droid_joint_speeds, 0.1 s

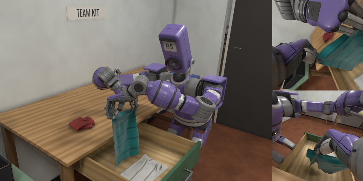R joints 120 49 -61 102 131 -91 -19, 409 -111 976, -42 4 -91, 2 100 3, 0, tips 12 42 125, 21 50 125, 3 53 127, -12 46 121. L joints 129 15 -71 79 96 -65 -33, 582 -111 981, 30 -11 -95, 4 99 -10, 0, tips 14 -40 125, 22 -52 126, 8 -49 125, -12 -47 121. Torso joints 265. Base. Camera 1343 557 1491, -77 -54 -35, -58 81 3

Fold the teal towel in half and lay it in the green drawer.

[-0.19, 0.19, 0.02, 0.08, -0.07, 0.02, -0.23, 1.00, 0.000, 0.000, 0.000, 0.000, 0.000, 0.000, 0.000, 0.000, 0.000, 0.000, 0.000, 0.000, -0.18, -0.06, -0.06, 0.06, -0.19, 0.25, 0.05, 1.00, 0.000, 0.000, 0.000, 0.000, 0.000, 0.000, 0.000, 0.000, 0.000, 0.000, 0.000, 0.000, 0.000, 0.000, 0.000, 0.00]
